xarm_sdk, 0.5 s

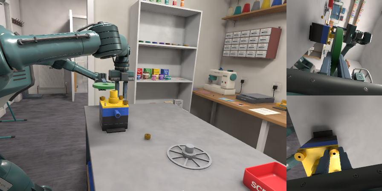R 509 46 129, 0 -1 -100, 100 -4 0, 24. L 504 303 140, -15 -99 1, 1 0 100, 16. Base. Camera 203 -714 323, 48 85 -22, 88 -48 6
right.set_servo_cartesian([509.2, 45.6, 128.8, 179.9, 0.5, 87.8])
right.set_gripper_position(182)
left.set_servo_cartesian([504.3, 303.0, 140.2, 89.6, 0.7, -8.5])
left.set_gripper_position(122)
base.move(0.0, 0.0, 0.0)

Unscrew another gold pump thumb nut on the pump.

right.set_servo_cartesian([509.4, 46.7, 128.9, 180.4, 0.0, 153.7])
right.set_gripper_position(0)
left.set_servo_cartesian([504.4, 303.1, 140.1, 89.5, 0.8, -8.4])
left.set_gripper_position(104)
base.move(-0.1, -0.1, 0.0)
